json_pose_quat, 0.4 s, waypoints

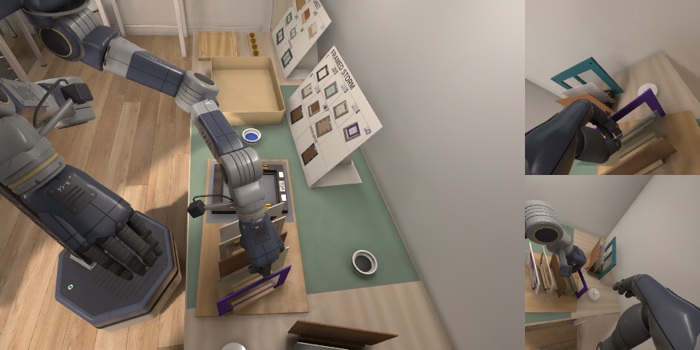R 485 -91 355, 0 0 -100, 100 0 0, 96, tips 15 -12 123, 21 106 124, 4 106 125, -13 107 122, -28 104 102. L 653 42 137, 0 0 -100, -81 59 0, 0, tips 15 -41 124, 24 -53 126, 6 -54 125, -10 -40 59, -21 -39 54. Base. Camera 732 -178 765, -22 57 -79, 89 45 8
{"right": {"position": [0.485, -0.091, 0.355], "rotation": [0.000, -0.707, -0.707, 0.001], "gripper": 0.096, "thumb": [0.015, -0.012, 0.123], "index": [0.021, 0.106, 0.124], "middle": [0.004, 0.106, 0.125], "ring": [-0.013, 0.107, 0.122], "little": [-0.028, 0.104, 0.102]}, "left": {"position": [0.653, 0.042, 0.137], "rotation": [0.000, 0.453, -0.892, -0.001], "gripper": 0.000, "thumb": [0.015, -0.041, 0.124], "index": [0.024, -0.053, 0.126], "middle": [0.006, -0.054, 0.125], "ring": [-0.010, -0.040, 0.059], "little": [-0.021, -0.039, 0.054]}, "base": [0.000, 0.000, 0.000]}

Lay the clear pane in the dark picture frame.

{"left": {"position": [0.652, 0.043, 0.188], "thumb": [0.017, -0.057, 0.117], "index": [0.021, -0.043, 0.122], "middle": [0.005, -0.047, 0.121], "ring": [-0.011, -0.042, 0.057], "little": [-0.021, -0.040, 0.052]}}
